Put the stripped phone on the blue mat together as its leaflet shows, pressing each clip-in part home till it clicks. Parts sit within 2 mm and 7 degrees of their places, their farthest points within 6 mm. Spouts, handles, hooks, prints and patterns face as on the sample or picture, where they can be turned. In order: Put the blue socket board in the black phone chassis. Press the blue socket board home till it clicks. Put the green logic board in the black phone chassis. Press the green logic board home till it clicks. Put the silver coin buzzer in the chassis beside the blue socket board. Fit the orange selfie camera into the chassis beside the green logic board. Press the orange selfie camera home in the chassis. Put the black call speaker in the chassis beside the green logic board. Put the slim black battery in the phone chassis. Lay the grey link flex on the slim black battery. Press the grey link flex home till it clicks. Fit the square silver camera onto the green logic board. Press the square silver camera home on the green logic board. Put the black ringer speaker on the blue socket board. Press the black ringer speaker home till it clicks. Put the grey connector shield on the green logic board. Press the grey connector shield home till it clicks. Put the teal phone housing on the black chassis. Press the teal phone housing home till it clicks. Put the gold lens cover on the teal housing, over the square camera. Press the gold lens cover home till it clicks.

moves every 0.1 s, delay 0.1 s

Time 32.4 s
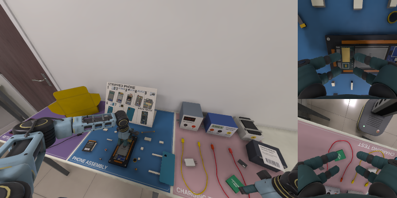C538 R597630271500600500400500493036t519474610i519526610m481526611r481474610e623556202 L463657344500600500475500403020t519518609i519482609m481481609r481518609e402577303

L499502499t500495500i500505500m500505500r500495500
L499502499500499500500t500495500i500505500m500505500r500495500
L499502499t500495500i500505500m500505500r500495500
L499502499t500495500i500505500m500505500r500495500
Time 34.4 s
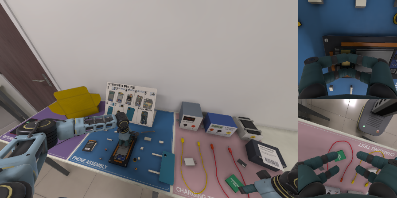C538 R597630272500600500400500493036t519474610i519526610m481526611r481474610e623556202 L463660344501600500477500403000t519504606i519494606m481495607r481505607e403579304

L498489498
hold
L500494498
Lt500494496
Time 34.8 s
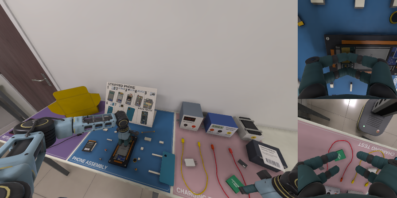C538 R597629271500600500400500493036t519474610i519526610m481526611r481474610e623556202 L462658344500600500477500403000t519505608i519494608m481495608r481505608e402577303

L500499500
hold
hold
L499493499500501500500t500495496m500507494
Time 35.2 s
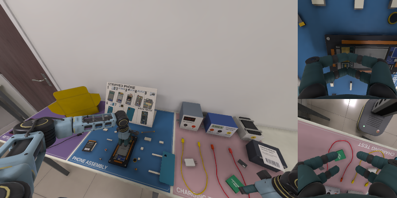C538 R597630271500600500400500493036t519474610i519526610m481526611r481474610e623556202 L462657344500600500477500403000t519505608i519494608m481495608r481505608e402577303

L496486498500503501500t500499498i500504496m500503497r500497497
L486476496501512502500t500506500i500495499m500495500r500505500
L472471492502523504500t500511501i500489501m500489501r500511501
L455476487503537506500t500510501
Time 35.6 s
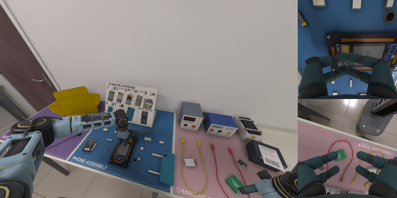C538 R597630271500600500400500493036t519474610i519526610m481526611r481474610e623556202 L460653343499600500471500404000t519508608i519492608m481492608r481508608e399574302

L440485483504549508500i500493501
L432494481506556508500t500502500
L431499481507557508500i500499500m500499500r500501500
L441503483506549506500t500499500
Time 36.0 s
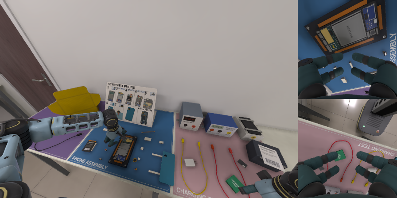C538 R597630271500600500400500493036t519474610i519526610m481526611r481474610e623556202 L443648339494600508429501430016t519517609i519484609m481484609r481516609e387568289

L455508486505538505500i500501500m500501500
L472512491503524503500r500499500
L486514495502513502500t500499500
L494511498
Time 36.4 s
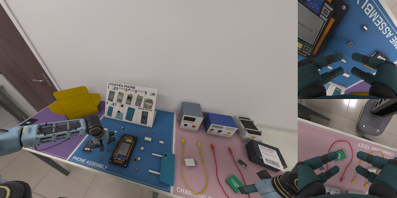C538 R597630272500600500400500493036t519474610i519526610m481526611r481474610e623556202 L430651336494599516407500463015t519516609i519484609m481484609r481516609e381564281

hold
hold
hold
L500500499
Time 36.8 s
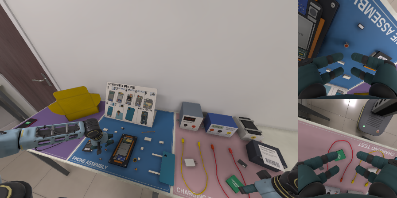C538 R597630272500600500400500493036t519474610i519526610m481526611r481474610e623556202 L429653335494598516406500466014t519515609i519485609m481485609r481515609e381564280

L500500499
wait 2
L501507499500500499500
L502514498
L502519498
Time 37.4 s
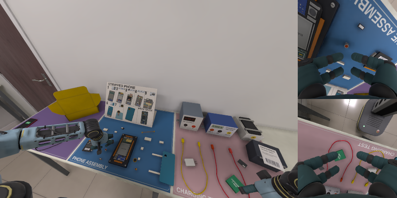C538 R597630272500600500400500493036t519474610i519526610m481526611r481474610e623556202 L429655335494598516406500466014t519515609i519485609m481485609r481515609e382565281

L502520499
L501517499
L500513499
L500508499
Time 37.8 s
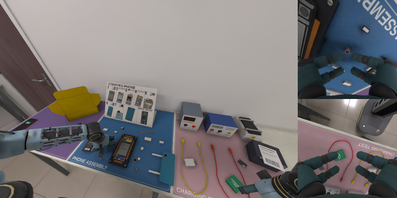C538 R597630272500600500400500493036t519474610i519526610m481526611r481474610e623556202 L429660335494599516406500466014t519515609i519485609m481485609r481515609e383567283

L500504499
hold
hold
hold
Lt500495500i500505500m500505500r500495500
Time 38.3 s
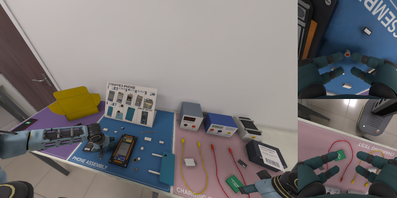C538 R597630272500600500400500493036t519474610i519526610m481526611r481474610e623556202 L429661335494598516406500466014t519515609i519485609m481485609r481515609e383568283

hold
Lt500495500i500505500m500505500r500495500
Lt500495500i500505500m500505500r500495500
Lt500499500i500501500m500505500r500495500
